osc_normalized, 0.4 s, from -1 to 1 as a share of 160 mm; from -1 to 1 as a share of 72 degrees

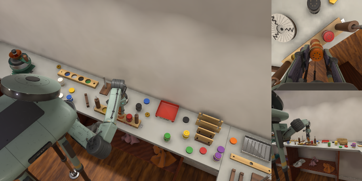R 504 -173 121, 0 -1 -100, -39 -92 1, 40. Base. Camera -64 -782 1405, 46 39 -80, 63 -77 -1

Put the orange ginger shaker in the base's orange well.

[0.011, 0.032, -0.146, 0.000, 0.000, 0.000, 0.42, 0.000, 0.000, 0.000]
